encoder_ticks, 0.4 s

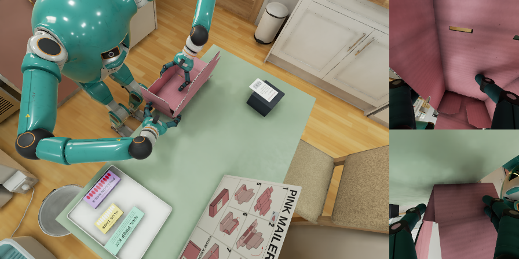R joints 89 73 -52 91 -36 72 15, 509 -122 52, -25 84 -47, -97 -25 7, 108, tips 0 -62 146, 12 61 147, -12 66 146. L joints 142 68 -109 113 -44 49 55, 435 39 31, -21 -48 -85, 97 -1 -23, 80, tips 0 49 145, 12 -48 146, -12 -49 147. Torso joints 303. Base. Camera 764 -424 717, -15 41 -90, 84 53 10
3058,2883,1455,3081,1637,2869,2224,108,0,-62,146,12,61,147,-12,66,146,3660,2818,812,3337,1545,2611,2678,80,0,49,145,12,-48,146,-12,-49,147,303,0,0,2048

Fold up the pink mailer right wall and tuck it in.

3054,2883,1457,3085,1643,2874,2221,104,0,-64,146,12,55,147,-12,57,147,3645,2810,812,3325,1560,2623,2669,81,0,51,145,12,-47,146,-12,-49,146,303,0,0,2048
